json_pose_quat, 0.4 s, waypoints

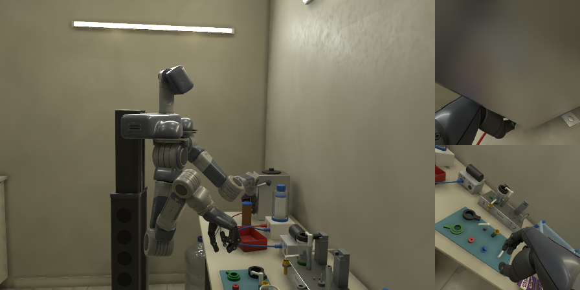R 273 -370 193, 0 0 -100, 99 16 0, 23, tips 15 28 124, 24 66 126, 7 66 125, -10 40 66, -21 40 59. L 436 539 46, 14 2 -99, 17 -98 0, 25, tips 14 -27 124, 23 -68 125, 4 -66 125, -10 -43 59, -22 -41 53. Base. Camera 275 -1431 622, -2 99 -10, 100 3 2
{"right": {"position": [0.273, -0.370, 0.193], "rotation": [0.002, 0.648, 0.762, 0.001], "gripper": 0.023, "thumb": [0.015, 0.028, 0.124], "index": [0.024, 0.066, 0.126], "middle": [0.007, 0.066, 0.125], "ring": [-0.010, 0.040, 0.066], "little": [-0.021, 0.040, 0.059]}, "left": {"position": [0.436, 0.539, 0.046], "rotation": [0.004, -0.994, -0.087, -0.070], "gripper": 0.025, "thumb": [0.014, -0.027, 0.124], "index": [0.023, -0.068, 0.125], "middle": [0.004, -0.066, 0.125], "ring": [-0.010, -0.043, 0.059], "little": [-0.022, -0.041, 0.053]}, "base": [0.000, 0.000, 0.000]}

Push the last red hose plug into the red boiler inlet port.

{"right": {"rotation": [0.001, 0.646, 0.763, 0.001], "middle": [0.007, 0.065, 0.125]}, "left": {"position": [0.428, 0.538, 0.045], "rotation": [0.013, -0.983, -0.158, -0.093], "gripper": 0.023, "thumb": [0.015, -0.028, 0.125], "index": [0.024, -0.066, 0.125], "middle": [0.006, -0.065, 0.125], "ring": [-0.010, -0.041, 0.065], "little": [-0.021, -0.039, 0.059]}}
